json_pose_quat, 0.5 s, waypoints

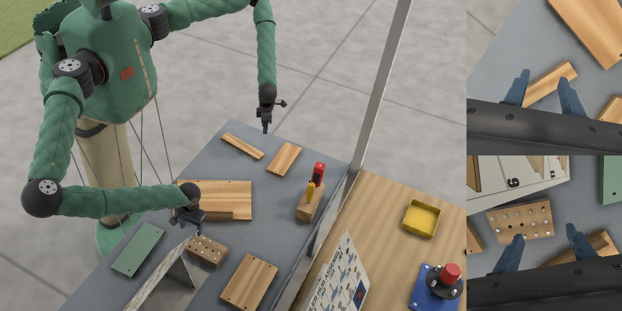R 618 -320 141, 0 0 -100, -100 -4 0, 65. L 597 362 133, 1 -1 -100, 50 -87 1, 45. Base. Camera 1258 -1174 1612, -34 62 -71, 87 49 2
{"right": {"position": [0.618, -0.320, 0.141], "rotation": [0.002, 0.720, -0.693, -0.001], "gripper": 0.065}, "left": {"position": [0.597, 0.362, 0.133], "rotation": [0.004, 0.966, 0.258, 0.002], "gripper": 0.045}, "base": [0.000, 0.000, 0.000]}

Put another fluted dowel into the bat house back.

{"right": {"position": [0.617, -0.336, 0.110], "rotation": [0.001, 0.706, -0.708, -0.001]}, "left": {"position": [0.598, 0.362, 0.131], "rotation": [0.006, 0.966, 0.258, 0.001]}}
